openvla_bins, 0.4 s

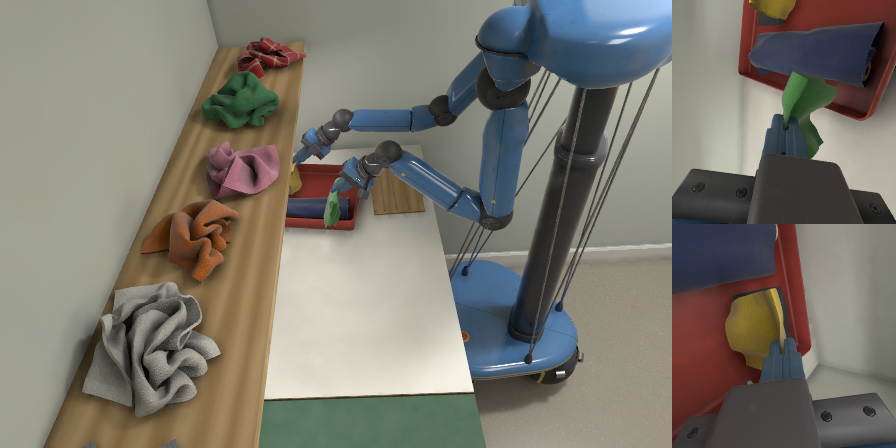R -136 -221 1691, -72 52 46, -69 -60 -41, 3. L 2 -105 1466, -62 37 69, 74 56 37, 4. Base. Camera 1855, -8 -73 -68

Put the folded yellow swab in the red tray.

143 135 131 128 129 127 7 128 128 128 128 128 128 7 128 128 128
